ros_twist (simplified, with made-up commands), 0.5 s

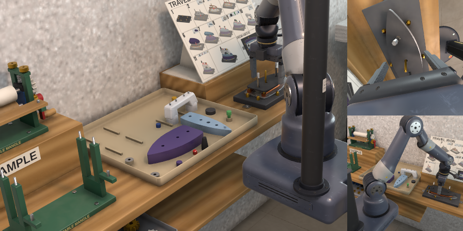R 426 -279 67, 0 0 -100, -100 -8 0, 101. Base. Camera -759 1189 850, 68 -59 -44, -68 -73 -8

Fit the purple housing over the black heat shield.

twist: {linear: {x: -0.015, y: 0.198, z: 0.032}, angular: {x: 0.00, y: 0.00, z: 0.00}}
gripper: {position: 0.108}
cmd_vel: {linear: {x: 0.000, y: 0.000}, angular: {z: 0.000}}
